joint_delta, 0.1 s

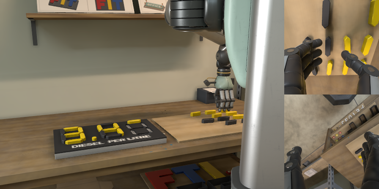R joints 129 36 -112 131 -71 24 94, 397 -145 276, 0 0 -100, 0 100 0, 126, tips 0 -75 145, 23 74 147, 0 74 147, -23 74 147. L joints 93 20 -113 75 -70 8 -5, 603 149 77, -1 1 -100, 87 49 0, 41, tips 0 30 145, 23 -28 147, 0 -28 147, -23 -28 146. Torso joints 782. Base. Camera -683 144 425, 93 28 -23, 29 -96 -1

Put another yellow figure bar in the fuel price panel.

R498500499500501497500500 L487404490383501532473499t500499500i500500500m500500500r500500500 T502 B500500500
